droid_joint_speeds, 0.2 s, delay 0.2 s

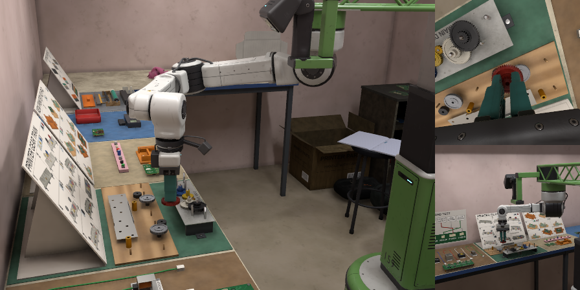R joints 26 81 -92 98 -99 89 -102, 753 192 113, 1 0 -100, 10 99 0, 14. Torso joints 457. Base. Camera 806 1259 626, -15 -93 -34, -99 15 2

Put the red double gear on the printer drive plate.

[0.67, 0.01, -0.06, 0.46, -0.04, 0.03, -0.05, 1.00, -0.004, 0.000, 0.000, 0.00]
